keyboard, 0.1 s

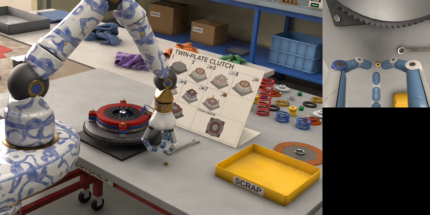R 43 775 1537, 0 100 0, 97 0 26, 24, tips 0 -20 132, 17 11 132, -17 10 133. Base. Camera 822, 2 37 93, 100 -6 0

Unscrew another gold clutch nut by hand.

> a11 r13 w6 e11 x1
